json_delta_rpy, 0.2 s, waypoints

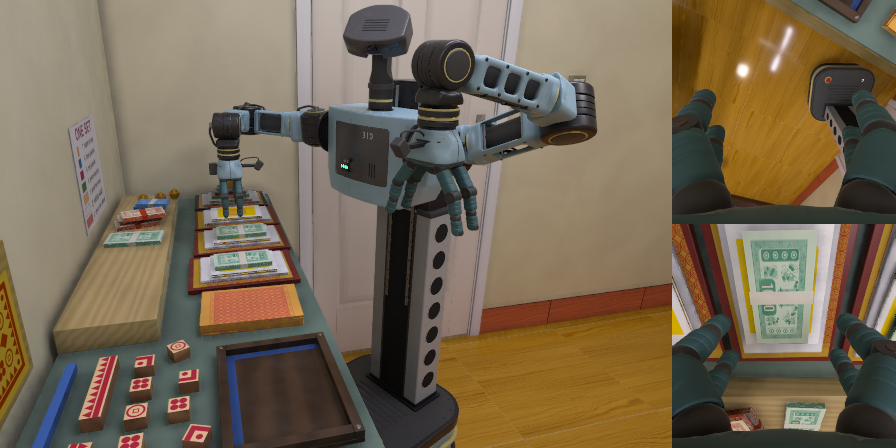R 349 -263 66, 1 0 -100, 42 91 0, 89, tips 19 -53 131, 19 53 131, -19 53 131, -19 -53 131. L 366 435 235, 0 0 -100, 0 -100 0, 112, tips 19 66 131, 19 -66 131, -19 -66 131, -19 66 131. Base. Camera 933 881 472, -60 -72 -34, -77 64 1

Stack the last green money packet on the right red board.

{"right": {"position": {"x": 58.5, "y": -17.0, "z": 13.6}, "rotation": {"roll": 0.0, "pitch": 0.1, "yaw": -1.0}, "grip": 0.81, "thumb": {"thumb_x": 0.0, "thumb_y": -0.3, "thumb_z": 0.0}, "index": {"index_x": 0.0, "index_y": 1.3, "index_z": -0.1}, "middle": {"middle_x": 0.0, "middle_y": 1.3, "middle_z": -0.1}, "ring": {"ring_x": 0.0, "ring_y": -0.9, "ring_z": -0.1}}, "left": {"position": {"x": 0.6, "y": -0.2, "z": 0.0}}, "base": {"forward": 0.1, "left": 0.2, "turn_left": 0.0}}
